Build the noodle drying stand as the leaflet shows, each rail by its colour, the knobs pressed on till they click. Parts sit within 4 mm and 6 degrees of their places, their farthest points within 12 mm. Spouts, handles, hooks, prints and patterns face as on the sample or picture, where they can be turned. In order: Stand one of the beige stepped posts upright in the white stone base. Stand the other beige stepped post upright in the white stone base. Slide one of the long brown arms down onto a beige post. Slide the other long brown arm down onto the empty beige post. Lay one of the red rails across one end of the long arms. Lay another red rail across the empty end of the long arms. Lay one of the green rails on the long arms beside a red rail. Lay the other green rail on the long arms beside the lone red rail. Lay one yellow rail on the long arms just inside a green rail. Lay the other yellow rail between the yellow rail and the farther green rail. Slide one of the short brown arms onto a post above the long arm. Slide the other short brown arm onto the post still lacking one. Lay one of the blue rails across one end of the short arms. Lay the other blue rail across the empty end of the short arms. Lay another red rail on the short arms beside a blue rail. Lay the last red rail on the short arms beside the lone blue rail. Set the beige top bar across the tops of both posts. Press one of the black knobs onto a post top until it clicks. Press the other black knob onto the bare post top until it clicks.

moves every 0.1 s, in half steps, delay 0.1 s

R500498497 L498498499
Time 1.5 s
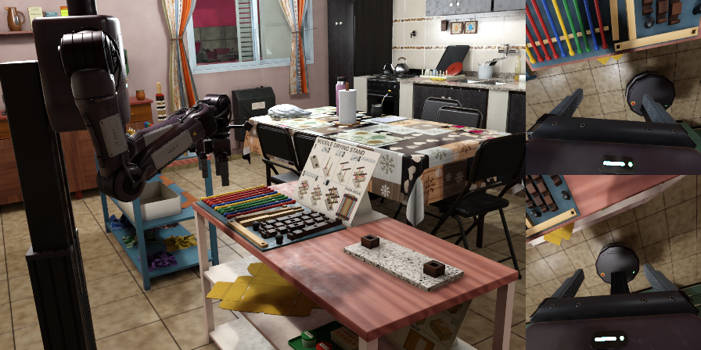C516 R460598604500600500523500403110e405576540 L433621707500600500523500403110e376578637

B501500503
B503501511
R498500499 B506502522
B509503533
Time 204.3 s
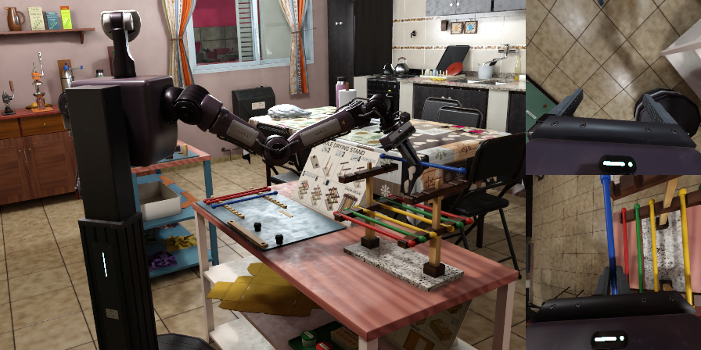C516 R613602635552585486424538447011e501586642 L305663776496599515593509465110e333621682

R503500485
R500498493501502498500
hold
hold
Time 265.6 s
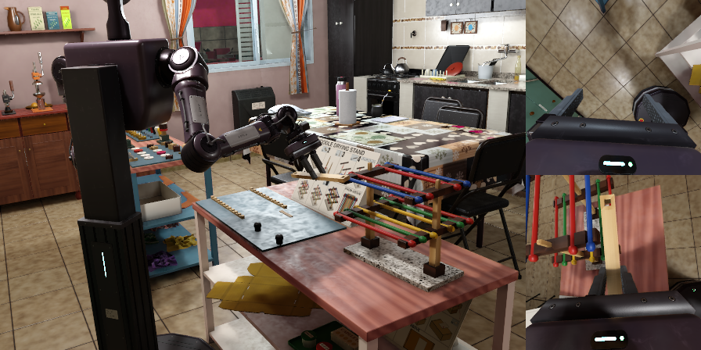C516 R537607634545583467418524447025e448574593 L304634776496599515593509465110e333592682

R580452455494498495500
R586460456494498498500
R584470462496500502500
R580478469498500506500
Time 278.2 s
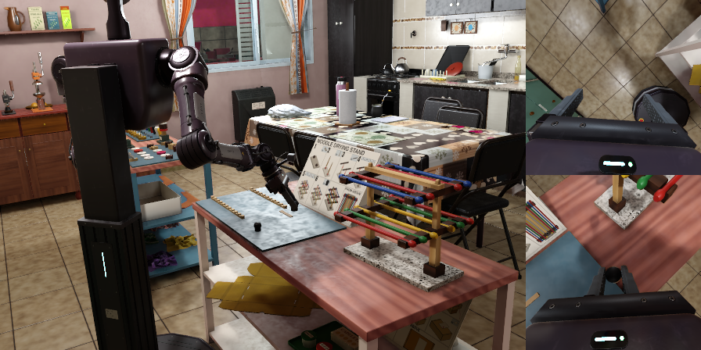C516 R519639657552584488483496401028e445571589 L304635776496599515593509465110e333592682

R575426485494510495500
R575428483494508495500
R576430481495508494500
R576430477496508495500
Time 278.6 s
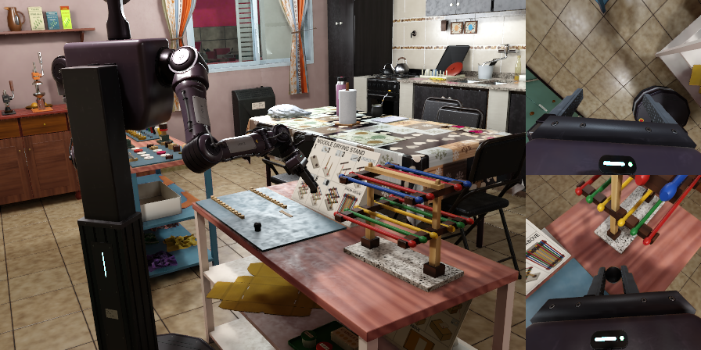C516 R538621653555581480476492403028e450576596 L304634776496599515593509465110e333592682

R577432472495508496500
R575436468495508496500
R576438464498506496500
R577440459498506499500
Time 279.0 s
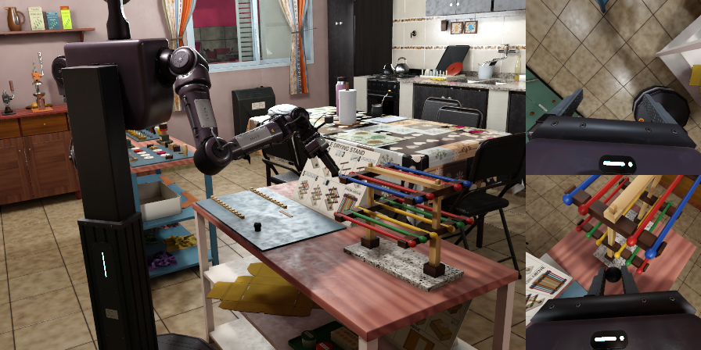C516 R553608648555580475471490405028e455579602 L304634776496599515593509465110e333592682

R576446454498506499500
R576452447498506499500
R575460441500506500500
R573466437500506503500
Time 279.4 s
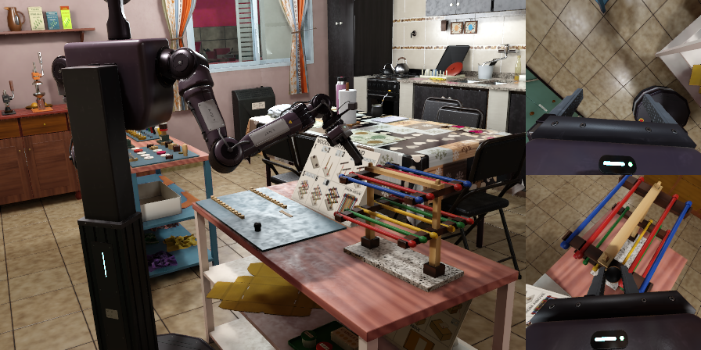C516 R571597637554580472467489406028e463581612 L304634776496599515593509465110e333592682

R569474432500506503500
R567478432502504501500
R561484433503502502500
R558488434503502502500
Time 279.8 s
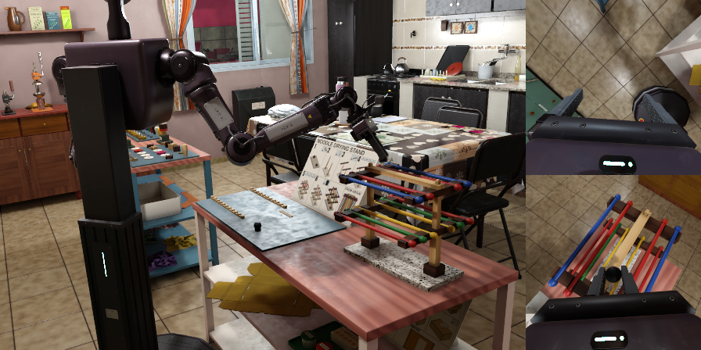C516 R587592622550581471464490407028e474579619 L305634776496599515593509465110e333592682

R552492436503502502500
R548494438503502502500
R544496443504500501500
R540498445504500501500
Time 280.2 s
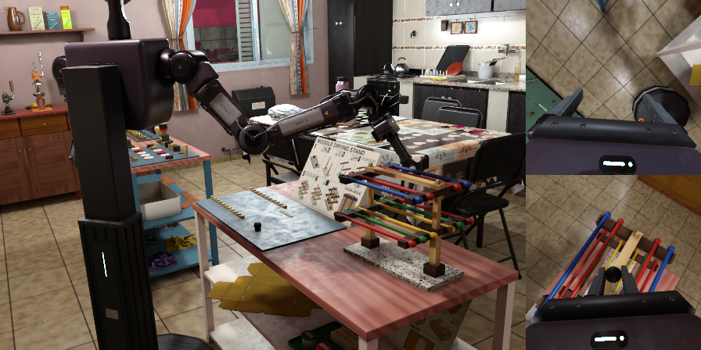C516 R599591608548584473463492408028e485573623 L305634776496599515593509465110e333592682

R536498444504500501500
R533498448504500501500
R529500450504500501500
R526502454506498499500
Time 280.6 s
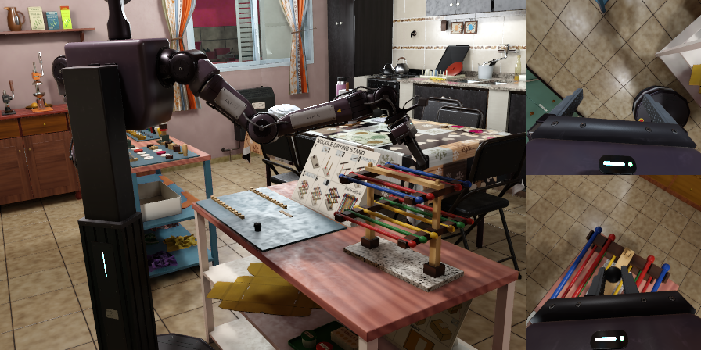C516 R607592597546585477463495407028e493564623 L305634776496599515593509465110e333592682

R521504458506498499500
R518504461506500499500
R514502468
R509502474503500500500
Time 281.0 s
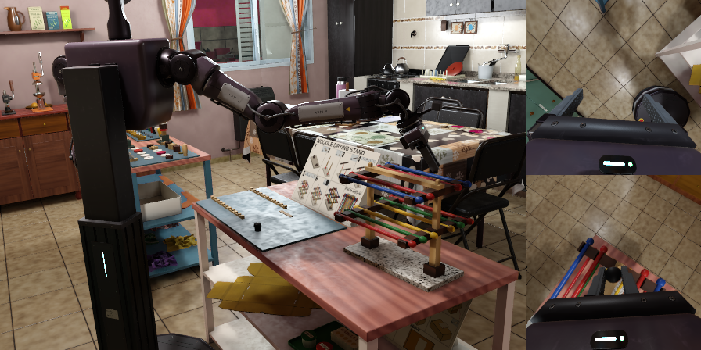C516 R613593588547586481464499407028e499555621 L305634776496599515593509465110e333592682

R506500482
R501498488
R498498493
hold
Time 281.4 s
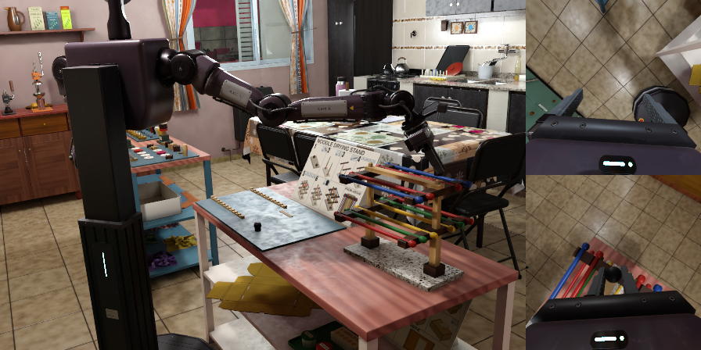C516 R614594584547586482464500407028e501550619 L305634776496599515593509465110e333592682

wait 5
R496496499
R493496500
hold
hold
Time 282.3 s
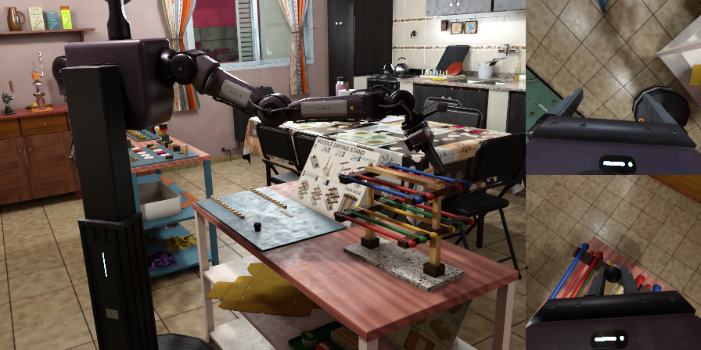C516 R614594584547586482464500407028e501551619 L305634776496599515593509465110e333592682

hold
R498508499
R500518497
R498520499
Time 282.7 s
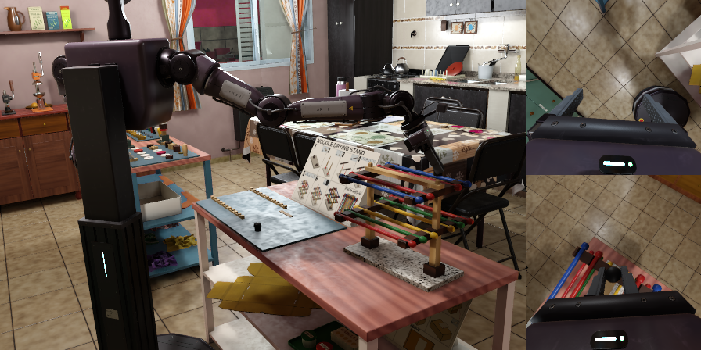C516 R614595584547586482464500407028e501551619 L304634776496599515593509465110e333592682

R497516498
R496508499
hold
hold
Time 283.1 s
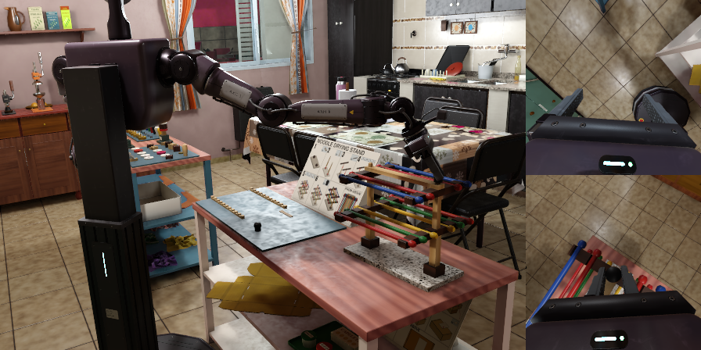C516 R614599584547586482464500407028e501550619 L305634776496599515593509465110e333592682

hold
R497506498498498499500
R497514498
R496518499498500499500
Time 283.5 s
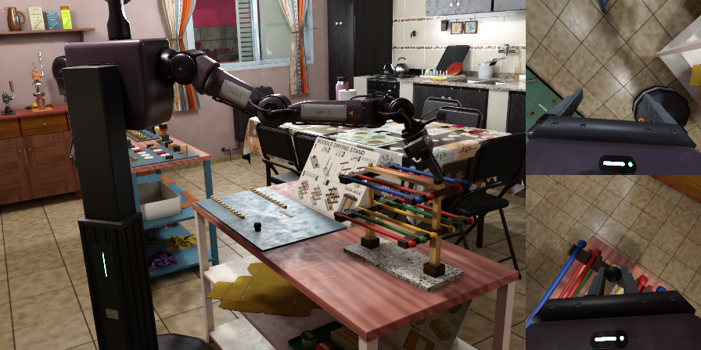C516 R614600584547586482465499407028e501551619 L304634776496599515593509465110e333592682

R496520499
R496528499
R496534499
R496534499
